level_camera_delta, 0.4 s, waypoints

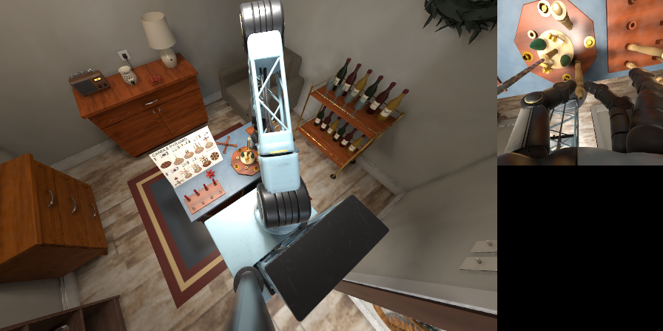R 75 945 672, 3 100 1, 93 -3 38, 11, tips 0 -18 175, 30 94 176, 0 16 177, -30 95 176. Camera 1150, 0 87 49, 100 0 0

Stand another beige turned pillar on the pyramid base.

R499509500500500500489t500524488i500500500m500462478r500500500
